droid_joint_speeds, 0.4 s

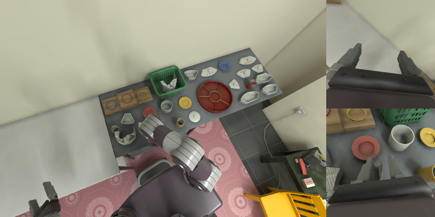R joints -19 45 51 94 48 -54 169, 444 -197 79, 62 -42 -66, -34 -90 25, 38. L joints 67 -2 74 97 -57 -67 -152, 362 460 285, 93 22 -29, 31 -90 31, 94. Torso joints 833. Base. Camera 183 -38 1092, 28 -22 -93, -53 -85 4

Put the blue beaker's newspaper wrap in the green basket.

[0.01, 0.06, 0.01, -0.06, -0.02, -0.01, 0.01, 0.60, 0.00, 0.00, 0.00, 0.00, 0.00, 0.00, 0.00, 0.00, 0.000, 0.000, 0.000, 0.000]
